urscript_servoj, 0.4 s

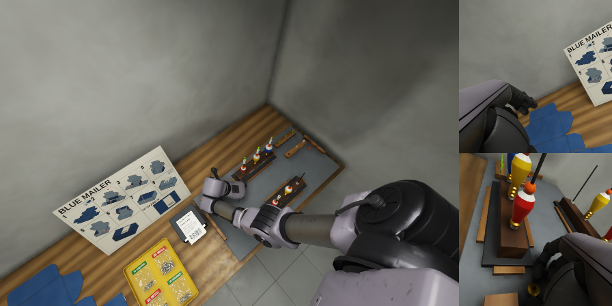R joints 17 -2 36 -31 -79 154, 380 -353 16, 13 -9 -99, -74 -68 -4, 13, tips 15 27 109, 23 66 110, 5 44 74, -11 40 67, -27 38 59. L joints 3 26 131 21 -94 17, 450 340 395, 0 0 -100, -100 0 0, 96, tips 15 12 123, 26 -105 124, 5 -106 125, -16 -106 122, -40 -102 103. Torso joints 751. Base. Head -54 60. Camera 199 -54 987, 29 -40 -87, -81 -58 0
servoj([0.3046, -0.0379, 0.6306, -0.5351, -1.3787, 2.6941]) # right
rq_move(220) # right
set_thumb([0.015, 0.027, 0.109]) # right
set_index([0.023, 0.066, 0.110]) # right
set_middle([0.005, 0.044, 0.074]) # right
set_ring([-0.011, 0.040, 0.067]) # right
set_little([-0.027, 0.038, 0.059]) # right
servoj([0.0516, 0.4521, 2.2842, 0.3707, -1.6352, 0.2903]) # left
rq_move(0) # left
set_thumb([0.015, 0.012, 0.123]) # left
set_index([0.026, -0.105, 0.124]) # left
set_middle([0.005, -0.106, 0.125]) # left
set_ring([-0.016, -0.106, 0.122]) # left
set_little([-0.040, -0.102, 0.103]) # left
set_torso([0.751])
set_base([0.000, 0.000, 0.0000])
set_head([-0.9480, 1.0520])

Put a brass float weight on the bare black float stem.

servoj([0.3124, -0.0380, 0.6093, -0.5357, -1.3652, 2.7018]) # right
rq_move(239) # right
set_thumb([0.015, 0.032, 0.108]) # right
set_index([0.022, 0.062, 0.109]) # right
set_ring([-0.011, 0.041, 0.066]) # right
set_little([-0.027, 0.037, 0.059]) # right
servoj([0.0516, 0.4543, 2.2844, 0.3727, -1.6350, 0.2918]) # left
set_base([0.000, 0.000, -0.0002])
